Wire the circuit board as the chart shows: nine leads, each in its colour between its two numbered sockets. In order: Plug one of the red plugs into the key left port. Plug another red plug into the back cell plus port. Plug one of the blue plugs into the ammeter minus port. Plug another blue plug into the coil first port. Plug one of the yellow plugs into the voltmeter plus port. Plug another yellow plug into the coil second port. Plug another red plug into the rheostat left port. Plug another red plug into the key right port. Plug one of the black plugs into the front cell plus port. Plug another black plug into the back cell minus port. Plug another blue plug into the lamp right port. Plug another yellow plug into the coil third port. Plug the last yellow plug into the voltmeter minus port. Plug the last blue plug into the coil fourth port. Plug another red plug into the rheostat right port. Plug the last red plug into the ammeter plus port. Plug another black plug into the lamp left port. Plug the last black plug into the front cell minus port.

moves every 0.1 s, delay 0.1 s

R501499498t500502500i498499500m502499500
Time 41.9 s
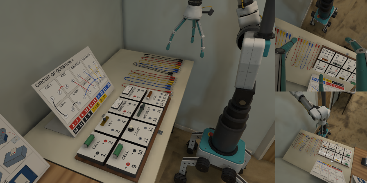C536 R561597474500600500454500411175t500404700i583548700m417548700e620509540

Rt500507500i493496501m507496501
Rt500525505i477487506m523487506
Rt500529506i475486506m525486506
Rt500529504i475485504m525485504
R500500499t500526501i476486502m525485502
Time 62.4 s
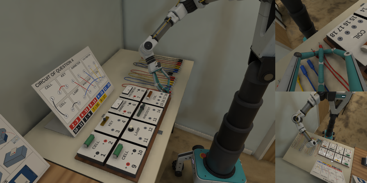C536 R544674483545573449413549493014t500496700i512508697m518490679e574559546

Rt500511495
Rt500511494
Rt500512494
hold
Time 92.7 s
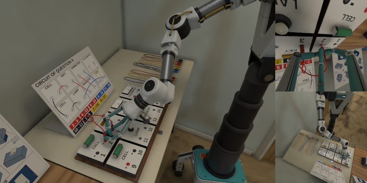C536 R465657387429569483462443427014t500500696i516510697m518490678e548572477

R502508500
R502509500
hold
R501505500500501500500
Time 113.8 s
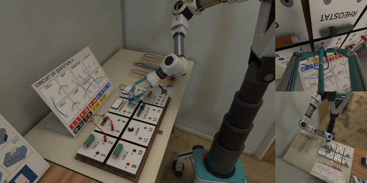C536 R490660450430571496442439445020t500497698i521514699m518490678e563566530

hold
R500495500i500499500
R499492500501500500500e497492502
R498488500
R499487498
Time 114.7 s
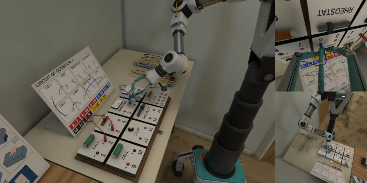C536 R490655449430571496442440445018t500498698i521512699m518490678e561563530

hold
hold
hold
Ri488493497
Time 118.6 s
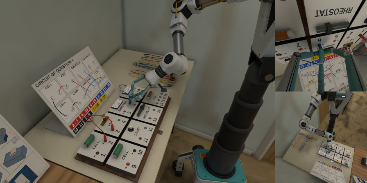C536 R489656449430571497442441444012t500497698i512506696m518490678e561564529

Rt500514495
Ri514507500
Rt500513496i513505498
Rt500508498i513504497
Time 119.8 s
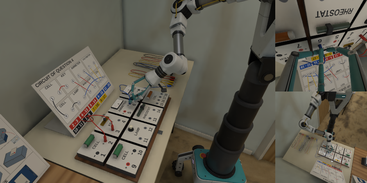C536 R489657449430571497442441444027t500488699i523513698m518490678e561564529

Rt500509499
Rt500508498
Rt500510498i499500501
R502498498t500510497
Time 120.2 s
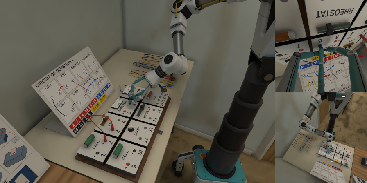C536 R489657449430571497442441444020t500498698i524513699m518490678e561564529

R508492499
R514484500t500503498
R518467502500500497500t500499499e502480517
R519454507500500493500t500496501e501467522
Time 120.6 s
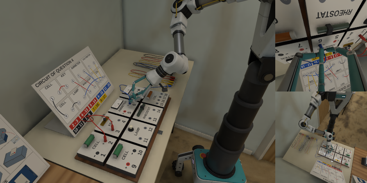C536 R492654449430571497442441444021t500503696i523513699m518491678e562563531

R517447515500499486500e500449528
R517450523500499480500t500498501
R519460530500499476500
R522471535500499474500
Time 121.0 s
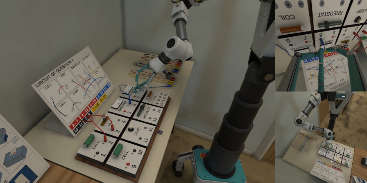C536 R498640454441581496434450444019t500499697i523513699m518490678e562546540

R523481537500498473500
R523487537500498473500
R522491536500498473500
R521494535500499473500e507465510
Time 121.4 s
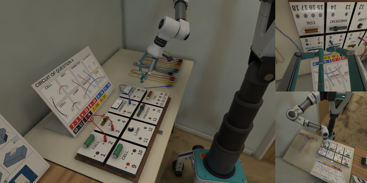C536 R506635466467594495424470443019t500499697i523513699m518490678e567533548

R520497534500499473500
R519499533500499473500
R519502533500499473500
R519504533500499473500
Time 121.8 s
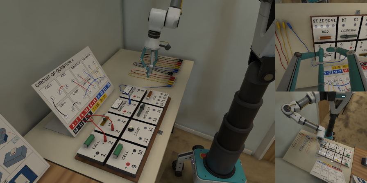C536 R514635477495600494419492442019t500499697i523513699m518490678e568525549

R519508532500498473500
R519512532500498473500
R519517531500498473500
R518522530500499473500
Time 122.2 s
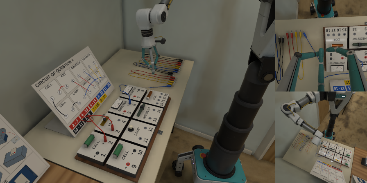C536 R522638488524597493421515440019t500499697i523513699m518490678e565526547

R516529528501499473500
R515536526501498474500e476534469
R513544524501498474500e471544458
R513550522500498475500e472553451
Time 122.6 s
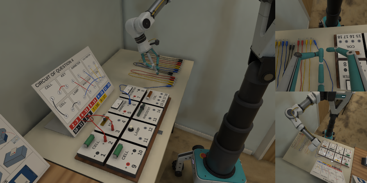C536 R529647498551586494430537439019t500499697i523513699m518490678e558536538

R514552519500499479500
R514550516500499485500
R514542512501499491500
R513533507
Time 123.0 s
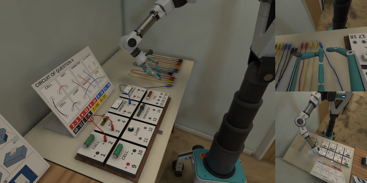C536 R534662504570572494441552438019t500499697i523513699m518490678e553552525

R509521503
hold
hold
R501499499500500501500
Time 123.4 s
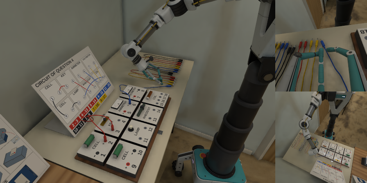C536 R537669505571570495443553438019t500499697i523513699m518490678e553557523

hold
hold
hold
R509501497
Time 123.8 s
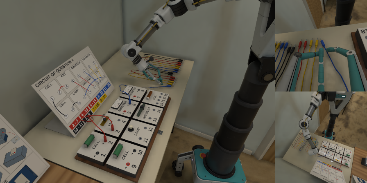C536 R537669505571570494443553438019t500499697i523513699m518490678e553557523

R518504495
R525508495e507499512
R527510495
R522511496
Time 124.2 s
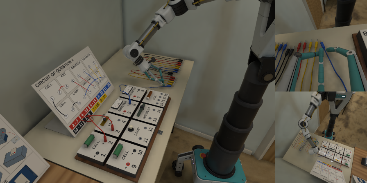C536 R542671504571570495443553438019t500499697i523513699m518490678e555556527

R517510497
hold
hold
hold
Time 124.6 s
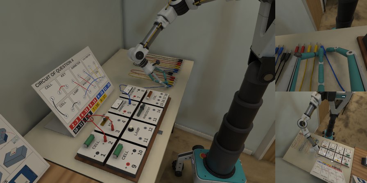C536 R546674504571570494443553438019t500499697i523513699m518490678e557557528

Rt500499500
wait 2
Ri488493497
Ri485491495
Rt500500501i485491495
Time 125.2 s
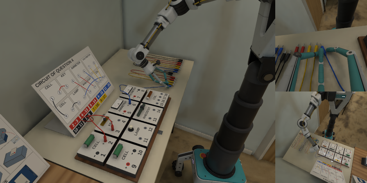C536 R547674504571570494443553438016t500498697i518510698m518490678e557557528

Rt500502500i485491494
R501499499t500505499
Rt500509497i486491494
Rt500513496
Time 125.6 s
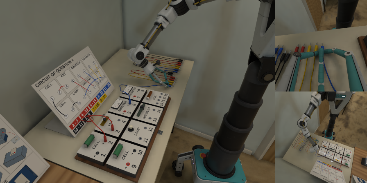C536 R547674504571570494443553438015t500495699i514509697m518490678e557557528

Rt500516494
Rt500516493
hold
hold
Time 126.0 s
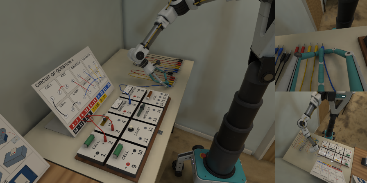C536 R547674504571570494443553438014t500499698i515510697m518490678e557557528

hold
hold
hold
R501490497
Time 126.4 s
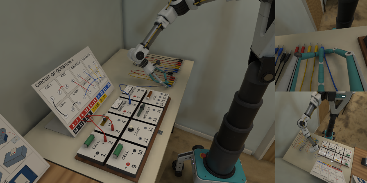C536 R547674504571570494443553438014t500500697i515511697m518490678e557557528

R500479495500500501500
R499464491502501504500
R498453486505504507500e504459525
R498450482508507512500
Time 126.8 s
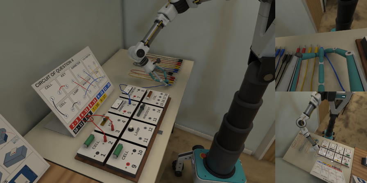C536 R546668502569572495441552438016t500502696i517510697m518490678e558550533

R498451480510510515500
R499456479512511517500
R499459479512512518500
R499463478512512519500
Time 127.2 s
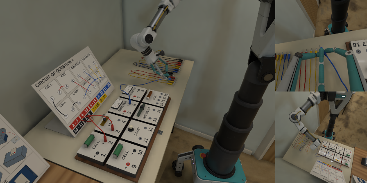C536 R544654497556583498427548451016t500503696i518509697m518491678e562535542

R499465478512512519500e511467514
R499468477512512519500e508470510
R498471475512512519500e503473503
R498475473512512519500e499480499
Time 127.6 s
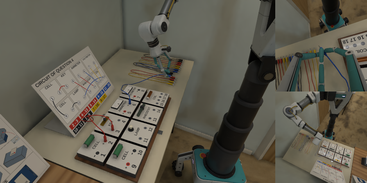C536 R542644491538592504413537467016t500503696i518509697m518491678e564524546

R497477472513512519500
R497480471513512519500
R497484470513512519500
R496487468512512519500
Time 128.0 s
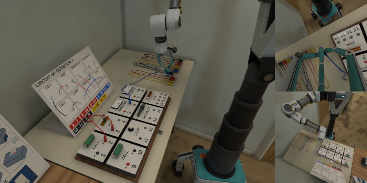C536 R540637483519597514404521483016t500503696i518508697m518491678e561520542

R496490467512512519500
R495492466513512520500
R495495465513512520500
R494497464513511520500
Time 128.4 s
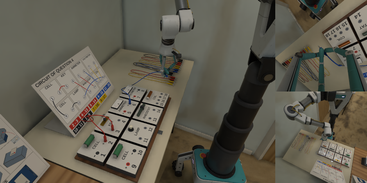C536 R537634474501596527400502498016t500503696i518508697m518491678e551520530

R494499463513511520500
R494502462513511520500
R493503462513512520500e473517431
R493507461512512520500e477519426
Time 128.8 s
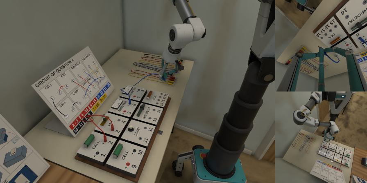C536 R533634464486590541402480509016t500503696i518508697m518491678e541525510

R492511461513512520500e482523424
R493521463513511520500
R494530467512511519500
R497538475509508515500
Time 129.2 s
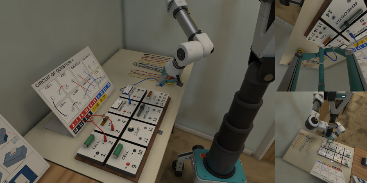C536 R529638453474578556411458517017t500503696i519508697m518491678e536535486

R498541484506505510500
R500537492503502506500
R501530497
R501519498
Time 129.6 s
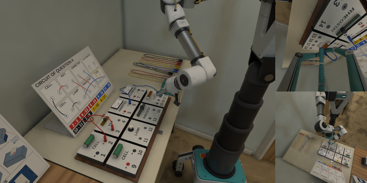C536 R528650448470571564417447519017t500503696i519508697m518491678e538546476

R501509499
hold
hold
hold
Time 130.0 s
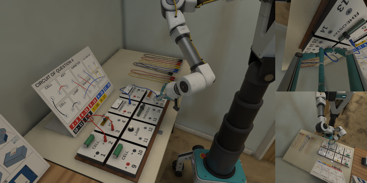C536 R528654448469571564417447519017t500503696i519508697m518491678e538548475

R502500500496500506500e499497503
R503501501493500512500
R505502502490500516500
R505502502490500517500
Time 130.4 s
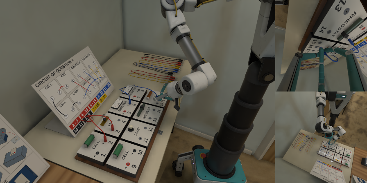C536 R528654448462571559423440522017t500503696i519508697m519491678e538548477

R505503502490500517500e504514516
R504503501491501516500e507522520
R504503501491500514500e510528524
R503503501492500513500e512530524
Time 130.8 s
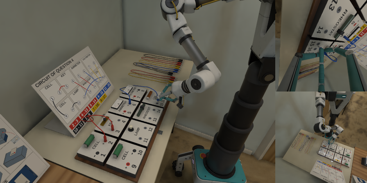C536 R528655449450569552434431529017t500503696i519508697m519491678e540554482

R503502501494500511500e511527521
R502501500496500509500e510522516
R502500500
R501500499499500503500
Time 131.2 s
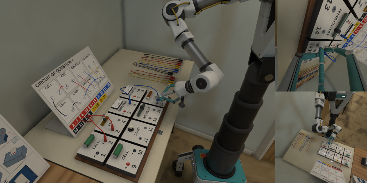C536 R529656449443567548442426534017t500503696i519508697m519491678e543561488

hold
hold
hold
R502499499499500501500e502503504
R502499499499499502500e504508507
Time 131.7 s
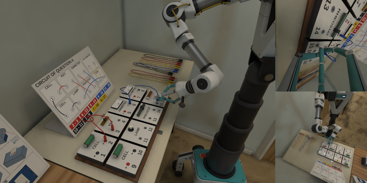C536 R528656449443566548442426534017t500503696i519508697m519491678e544562488

R502501499e506511509
R502502499e507513509
R501503499e507513508
R501503499e507512508
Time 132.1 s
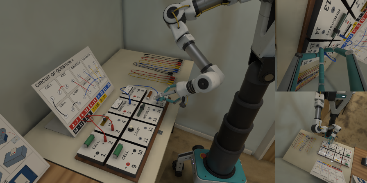C536 R529656449441566547443425534017t500503696i519508697m519491678e546566491

R501503499e507512508
R501503500e507511508
Re506509506
hold
